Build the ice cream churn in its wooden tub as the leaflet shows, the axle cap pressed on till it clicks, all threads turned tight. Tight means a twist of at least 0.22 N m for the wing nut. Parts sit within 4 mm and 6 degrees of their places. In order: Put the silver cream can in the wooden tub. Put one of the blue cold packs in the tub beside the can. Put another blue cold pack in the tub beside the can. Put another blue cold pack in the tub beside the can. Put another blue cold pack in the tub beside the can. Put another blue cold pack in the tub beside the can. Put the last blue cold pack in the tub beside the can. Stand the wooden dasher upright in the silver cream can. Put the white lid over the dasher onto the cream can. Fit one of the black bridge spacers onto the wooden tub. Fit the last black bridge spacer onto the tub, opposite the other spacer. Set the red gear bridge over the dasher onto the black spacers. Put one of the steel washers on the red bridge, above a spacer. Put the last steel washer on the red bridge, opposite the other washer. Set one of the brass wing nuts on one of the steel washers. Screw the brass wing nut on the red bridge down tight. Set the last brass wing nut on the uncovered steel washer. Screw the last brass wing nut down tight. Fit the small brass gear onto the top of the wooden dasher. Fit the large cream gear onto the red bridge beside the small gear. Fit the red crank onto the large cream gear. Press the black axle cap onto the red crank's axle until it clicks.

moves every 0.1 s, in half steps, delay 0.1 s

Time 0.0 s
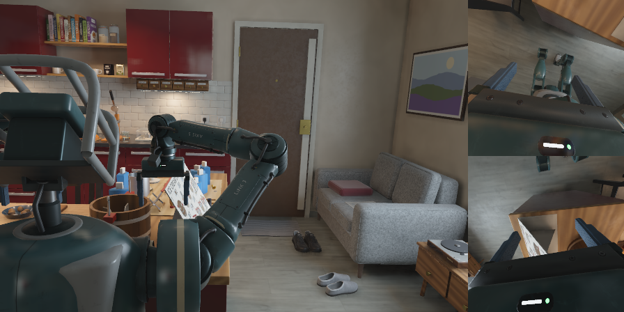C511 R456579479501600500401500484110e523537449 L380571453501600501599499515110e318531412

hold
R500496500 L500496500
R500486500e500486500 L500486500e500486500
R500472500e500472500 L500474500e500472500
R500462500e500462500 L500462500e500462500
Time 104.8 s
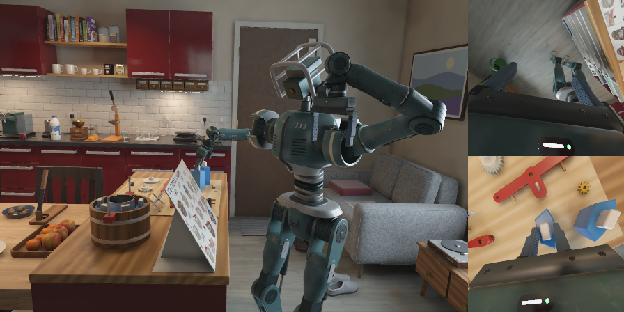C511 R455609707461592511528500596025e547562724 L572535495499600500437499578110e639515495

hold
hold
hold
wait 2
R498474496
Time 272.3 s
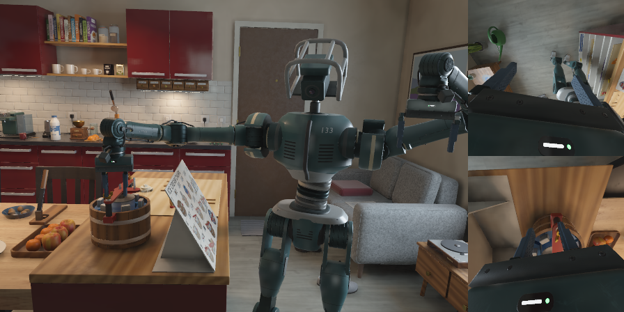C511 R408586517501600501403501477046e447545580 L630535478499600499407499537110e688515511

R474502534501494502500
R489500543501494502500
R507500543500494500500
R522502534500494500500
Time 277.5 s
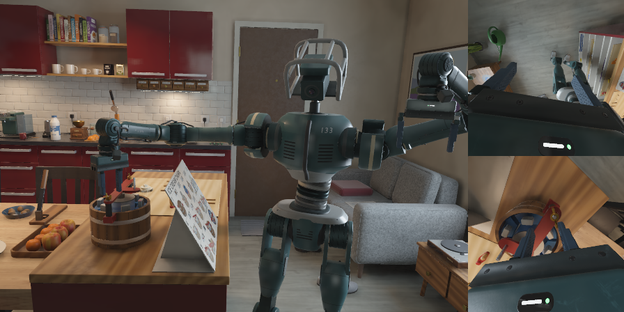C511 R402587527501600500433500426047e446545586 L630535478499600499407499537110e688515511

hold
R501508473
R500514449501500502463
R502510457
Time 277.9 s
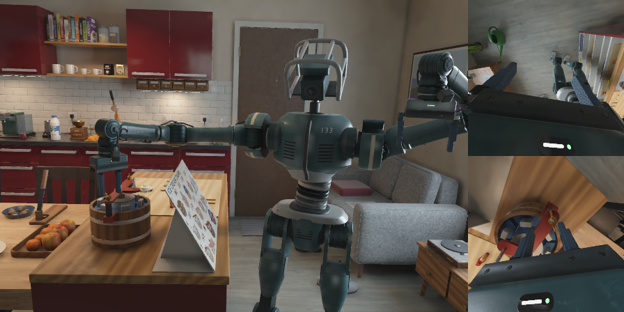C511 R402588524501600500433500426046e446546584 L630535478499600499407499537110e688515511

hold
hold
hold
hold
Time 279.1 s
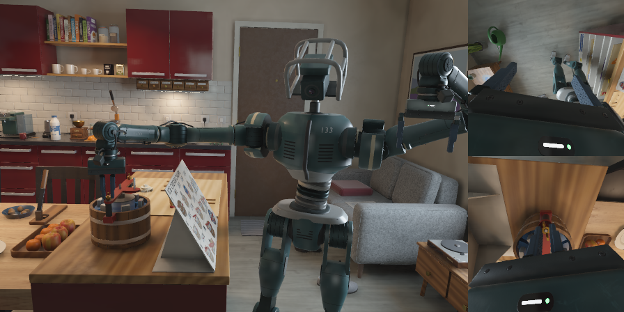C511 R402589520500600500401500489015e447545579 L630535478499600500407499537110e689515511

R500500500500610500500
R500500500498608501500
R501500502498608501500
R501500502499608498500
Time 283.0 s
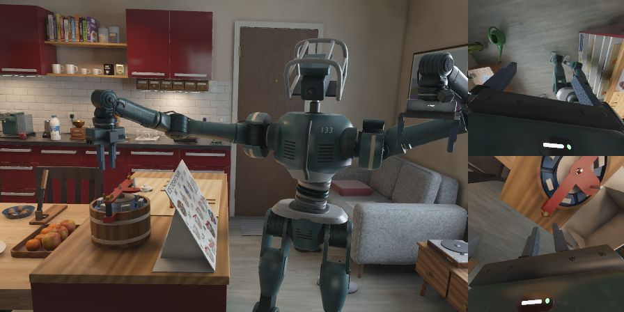C511 R402564520500600500561500579025e449536572 L630535478499600500407499537110e689515511

hold
hold
R500500500 B498502500
B492508500
B486515500
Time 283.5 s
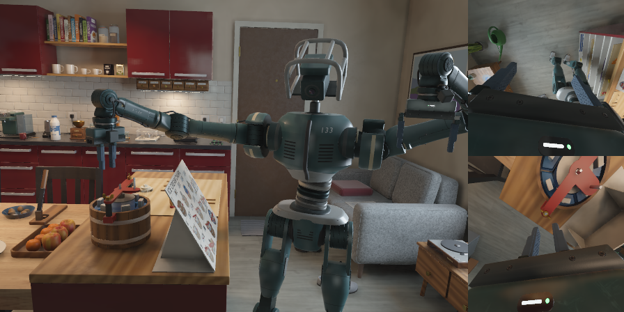C511 R403565521501600500561499579025e451536573 L631535478499600500407500537110e690515511

B484517500
B488512500
B494503496
B494495484
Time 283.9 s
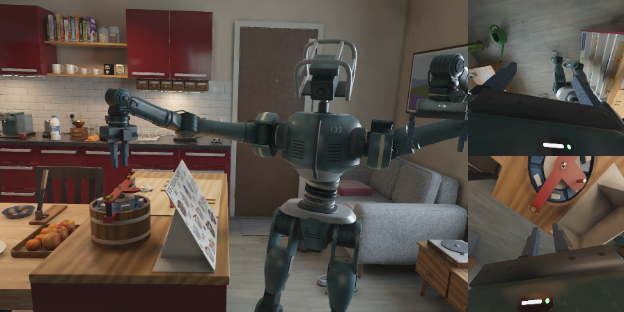C511 R411563524500600500561500579025e457536575 L639535482499600499407499537110e697515514

B489490467
B482487451
B477485441
B475484437
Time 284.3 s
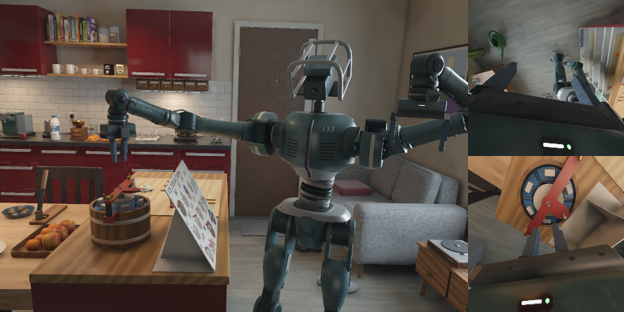C511 R401564558500600500571500570025e455536603 L621535484499600500413499549110e684515509

B477485441
B481487450
B487491465
B494496484
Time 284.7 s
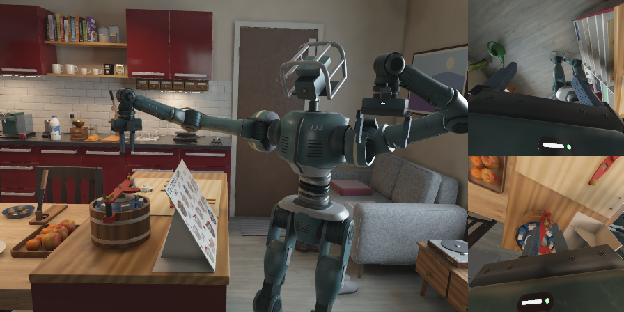C511 R397564595500600500580500559025e456536628 L604535491499600500421500561110e671515506

hold
B501500502
B501498501
B501497500
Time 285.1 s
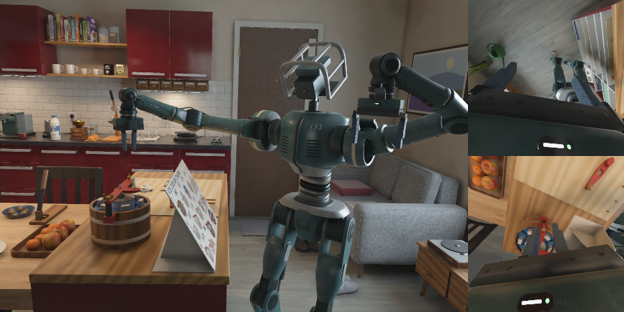C511 R397564597500600500581500558025e457536634 L603535491499600500422499562110e668515505

B501497499
B501496499
B501496500
B501495500
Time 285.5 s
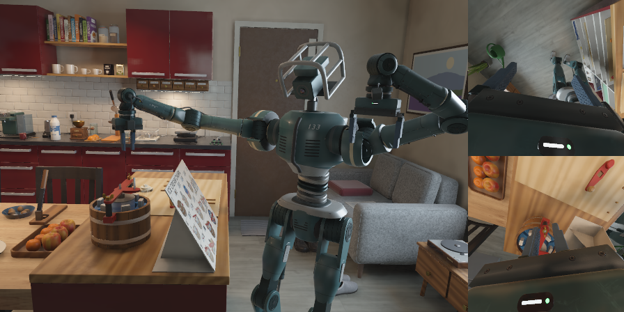C511 R395564598500600500581500558025e456536634 L601535491499600500422499562110e667515506

B501495500
B501495500
B501495500
B501495500
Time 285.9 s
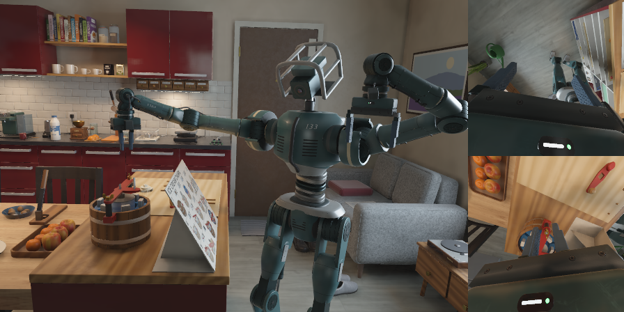C511 R393564600500600500581500558025e454536635 L599535493499600500422499562110e665515507

B501496500
B501496500
B501496500
B501497500
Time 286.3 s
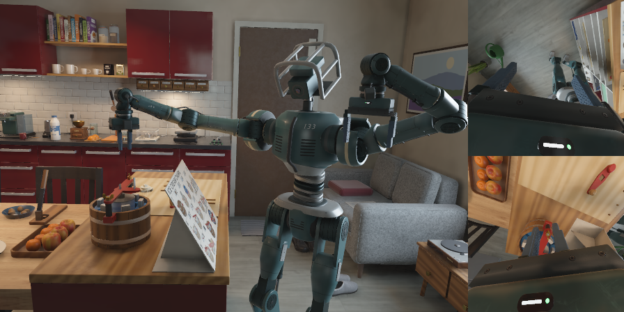C511 R392564600500600500581500558025e452536636 L597535493499600500422499562110e663515508

B501498500
B501498500
hold
hold
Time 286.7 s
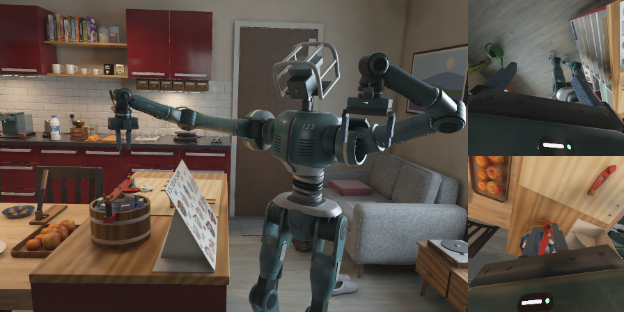C511 R391564601500600500581500558025e451536636 L596535494499600500422499562110e662515508

hold
hold
R508508521500502500526
R514518544
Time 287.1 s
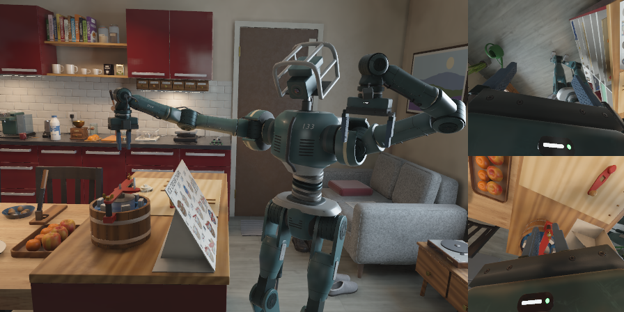C511 R391564601500600500581500558026e451536636 L596535494499600500422499562110e662515508

R523526569502502499500
R530532583503504501500
R533536590503506501500
R533536595
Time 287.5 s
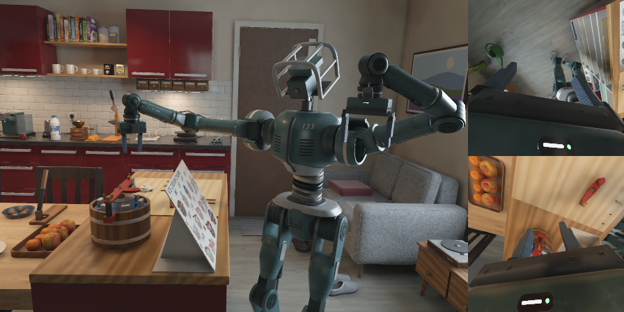C511 R396570617499600502583500556051e452541654 L596535494499600500422499562110e662515508

R533536595502504499500
R533538595502506499500
R533538595503506501500
R533536595503504501500
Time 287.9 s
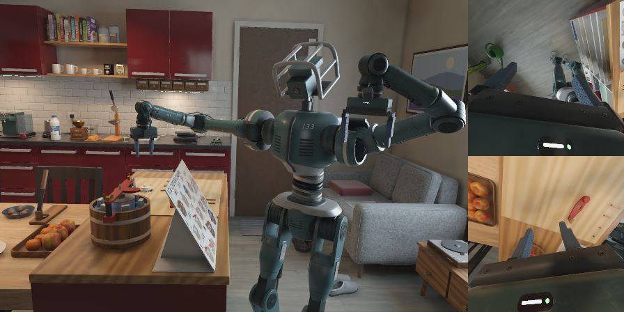C511 R404579637499600504585499553051e461544675 L596535494499600500422499562110e662515508

R533536595503504501500
R533536595502506499500
R533536595502506499500e560494558
R533536595503504501500e562496553
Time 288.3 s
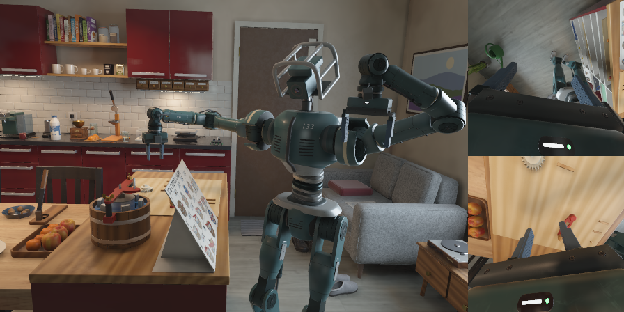C511 R411587658498600506587499549051e474541692 L596535494499600500422499562110e662515508

R533536595503504501500e561494546
R533536595503506501500e558492539
R533536595503506501500e556494534
R532536596503504501500e556498531
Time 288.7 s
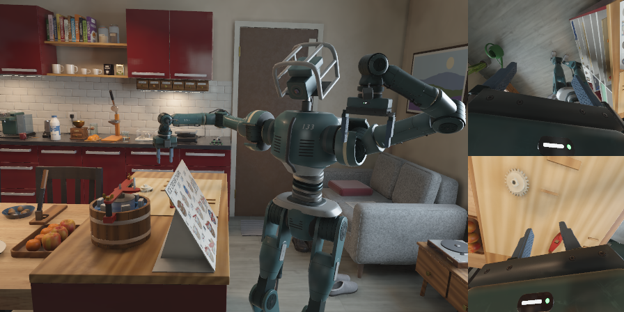C511 R418595679498600507589499546051e487540702 L596535494499600500422499562110e662515508

R533536593503504501500
R533536593503506501500
R533536595504506503500
R533534595504504503500e548508517
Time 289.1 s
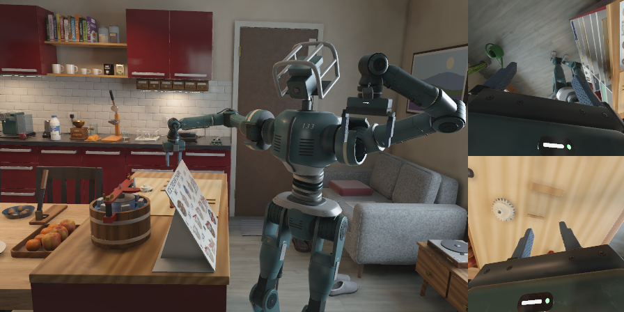C511 R426603699497600509591499542051e499539708 L596535494499600500422499562110e662515508

R533534595503504501500
R533536593503506501500
R533538595503506501500
R533538593504504503500e526520508
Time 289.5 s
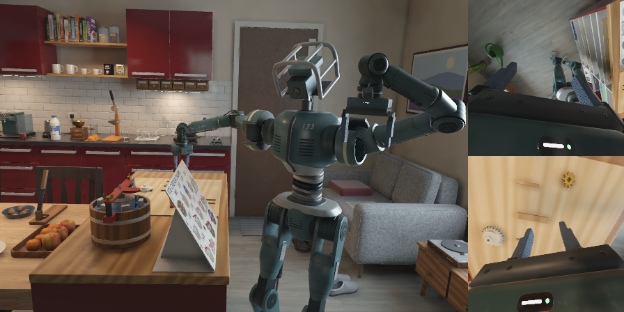C511 R433611720496599511592499539051e508541711 L596535494499600500422499562110e662515508

R532542591504504503500e519528507
R529548586503504501500e512530501
R524552570503504501500
R517550550
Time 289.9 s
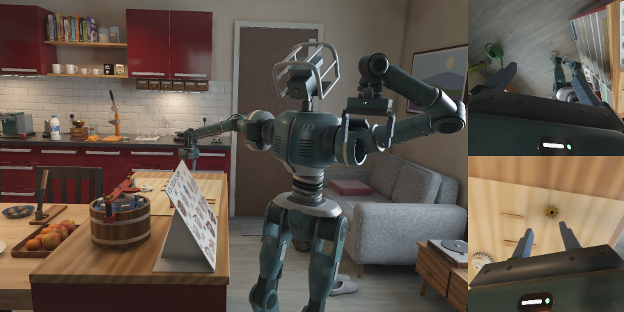C511 R440621739496599512593500536051e512546712 L596535494499600500422499562110e662515508

R509540529
R503528512
R501514502
hold
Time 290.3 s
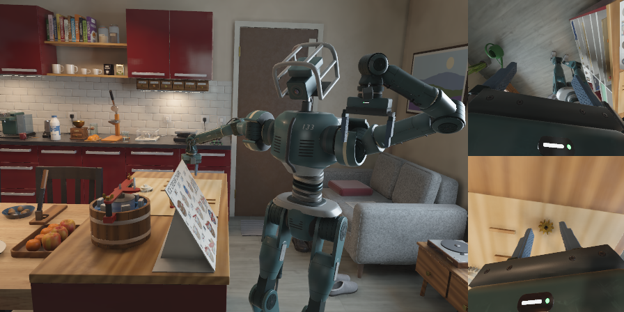C511 R442629744495599513593500536051e511551711 L596535494499600500422499562110e662515508

hold
hold
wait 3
R500516496500502500500
R499530494
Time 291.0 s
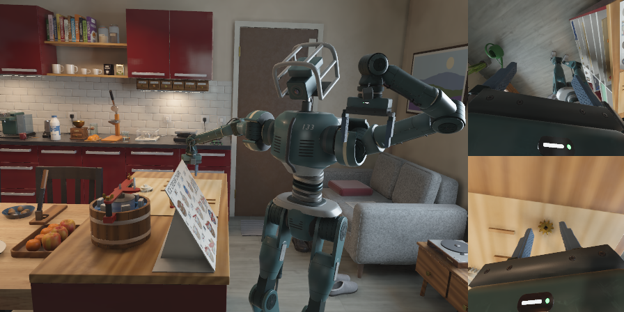C511 R442630744495599513594500535051e510551711 L596535494499600500422499562110e662515508

R497532495501502502500
R499524498
R499514498500500500500
hold
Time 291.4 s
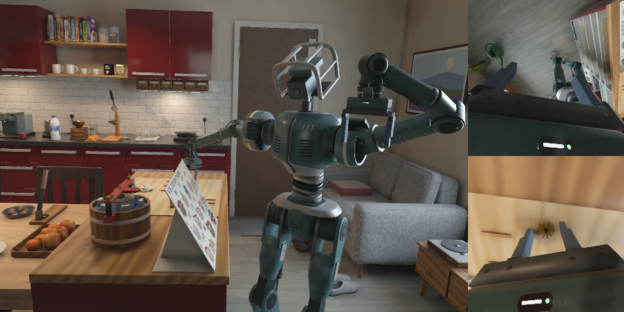C511 R442636743495599513594500534051e510553711 L596535494499600500422499562110e662515508

R500500500
R501498502500500500468
hold
R500500500
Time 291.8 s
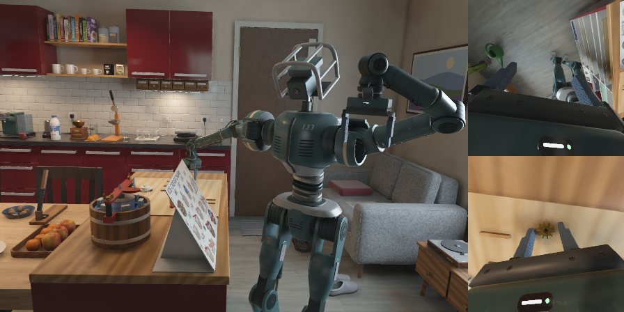C511 R442636743495599513594500534042e509554711 L596535494499600500422499562110e662515508

hold
hold
hold
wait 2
R500478496
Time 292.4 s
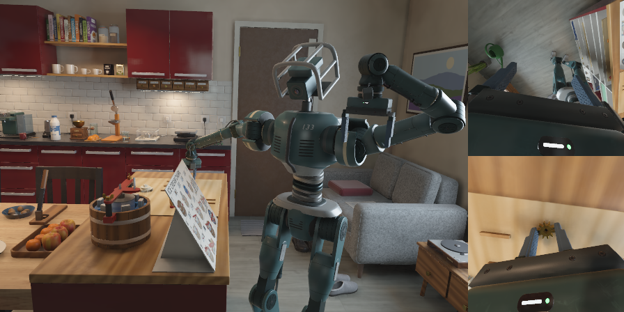C511 R442636743495599513594500534033e509554711 L596535494499600500422499562110e662515508

R499454487500496500500
R493440461499486498500e516468506
R486436432498478496500e515466504
R482446409498472496500e506468504
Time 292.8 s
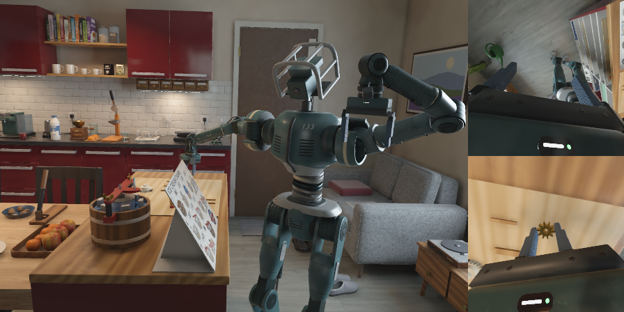C511 R440624735495599513590499543033e512547712 L596535494499600500422499562110e662515508

R480458401496468497500e497474499
R478464397496466497500e490484498
R478468396496466497500e485486496
R477470394496466497500e475492494
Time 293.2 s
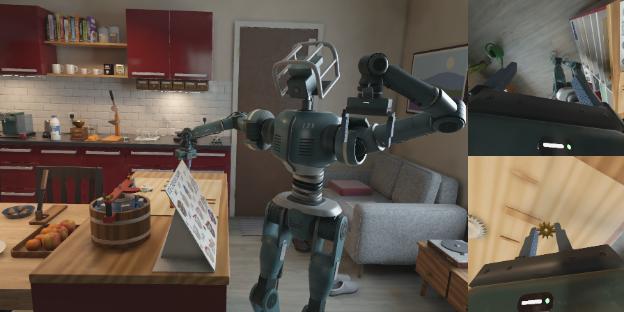C511 R436616716494599510579498562033e512543712 L596535494499600500422499562110e662514508

R479470395498466496500e470492492
R479470395498466496500e464496490
R479470395496466497500
R478470396496464497500
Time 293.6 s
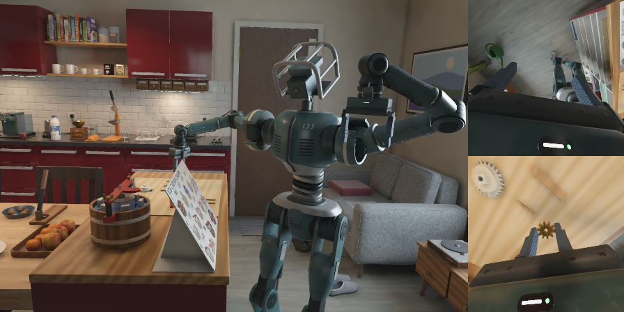C511 R431609693494600507560497580033e506541710 L596535494499600500422499562110e662515508

R478470396497464499500
R478470396497466499500e448506478
R479470395497466499500e443510473
R479470395497466499500e442510470
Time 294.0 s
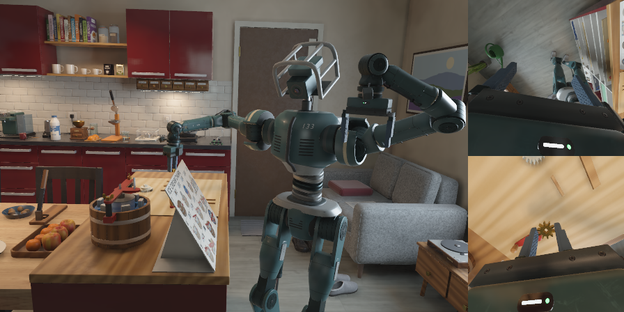C511 R426603670494600504537498593033e496540706 L596535494499600500422499562110e662515508

R479470395497466499500
R478470396497466499500
R478470396498466501500
R478470397498466501500
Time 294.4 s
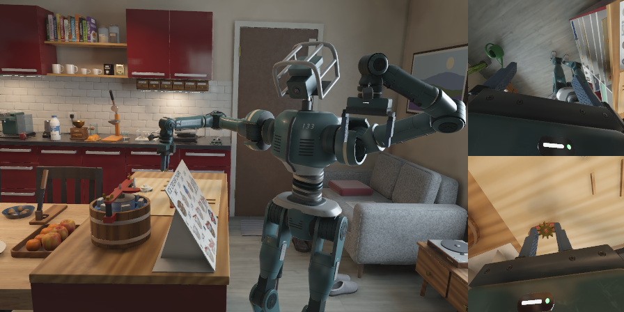C511 R421595645494600501508500600033e479542696 L596535494499600500422499562110e662515508

R480468397498466501500
R479468395498466501500
R478470396498466501500
R478470396497466504500
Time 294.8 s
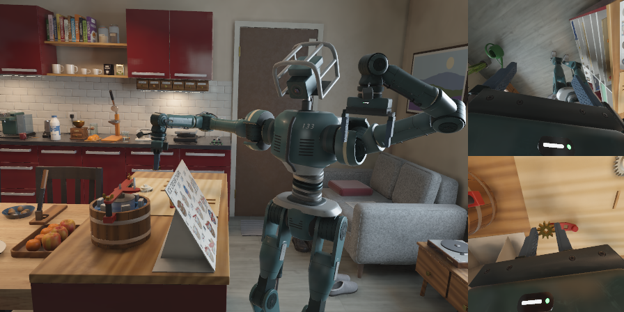C511 R417589625494600498485501599033e468543686 L596535494499600500422499562110e662515508

R479468395497466504500
R480468397499466503500
R478470396499464503500
R478470396499466503500e467488407 Le500502500
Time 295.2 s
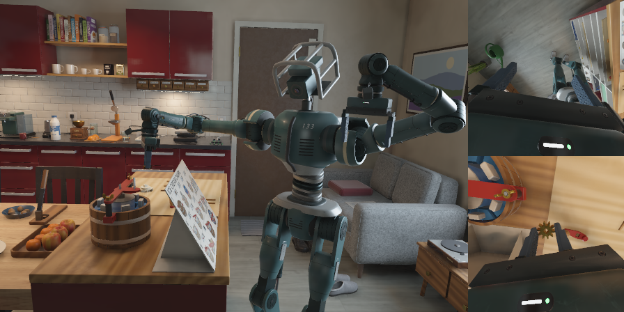C511 R412583602493600495460501592033e457545668 L596535494499600500422499562110e662515508

R479468395497466504500
R480468397498466505500
R478472397498466505500
R478474396498466505500
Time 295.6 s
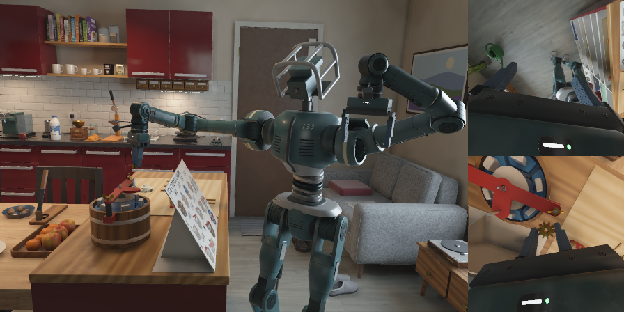C511 R407576579493599492438501578033e451542647 L596535494499600500422499562110e662515508

R478480396498466505500
R481496407498470505500
R485512425498476505500
R489522457500484504500
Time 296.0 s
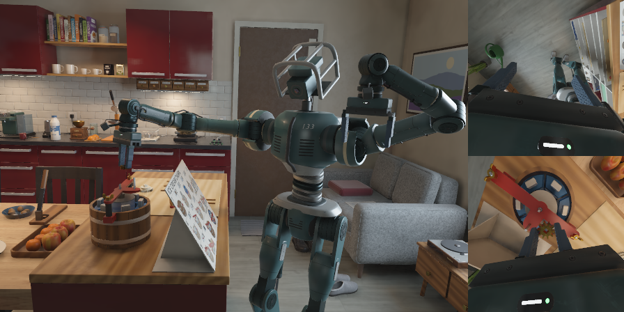C511 R403574556492599489419500559033e452538619 L596535494499600500422499562110e662515508

R494524483
R496516497
R498506501
hold
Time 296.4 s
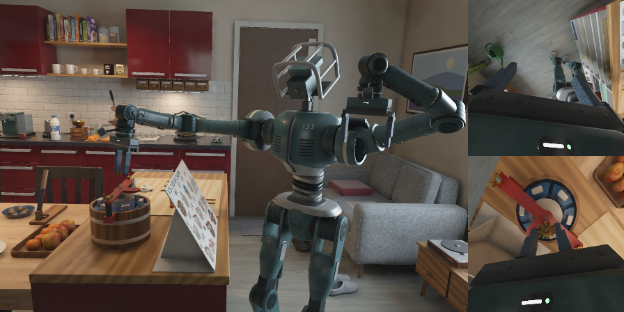C511 R402577554492599489418499557033e453539617 L596535494499600500422499562110e662515508

hold
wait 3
R497518493501498497500
R496536486
R497538488501498497500
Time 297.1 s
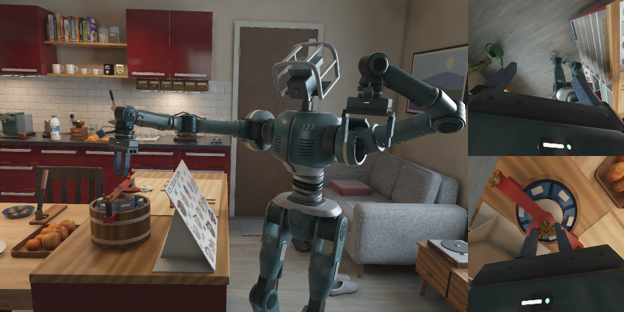C511 R402580553493599489417500556033e453539615 L596535494499600500422499562110e662515508

R498530496
R499522498
R500516500
R502512499
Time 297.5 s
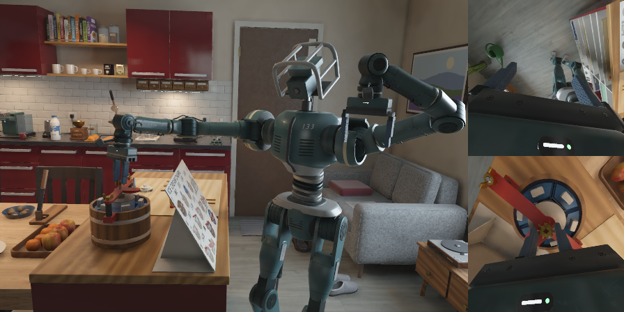C511 R401586552494599489417501556033e454542613 L596535494499600500422499562110e662515508

R500510500
R500512500
R500512500
R500512500
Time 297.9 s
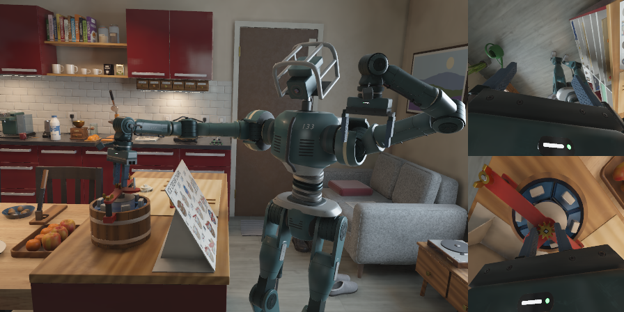C511 R401589552494599489417501556033e454544614 L596535494499600500422499562110e662515508

R501510502
hold
R500504500
hold
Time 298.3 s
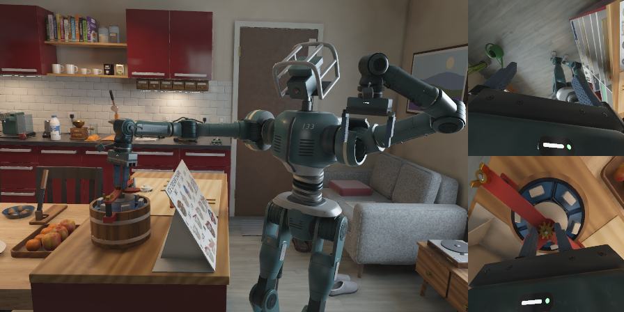C511 R401590552494599489417501556033e453545614 L596535494499600500422499562110e662515508

hold
R500504500502500499510
R500504500502500499509
hold
hold
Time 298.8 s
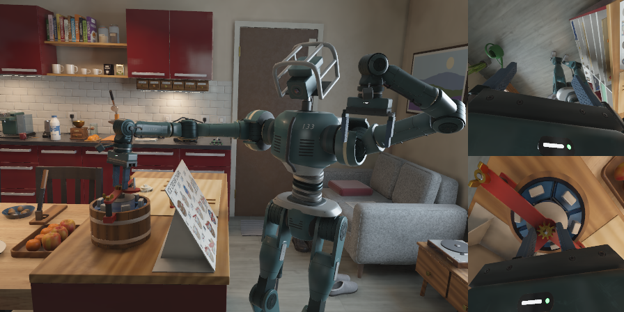C511 R401590552494599490417501556042e453545614 L596535494499600500422499562110e662515508

hold
hold
R500474500
R499450507
R498440534500502500500
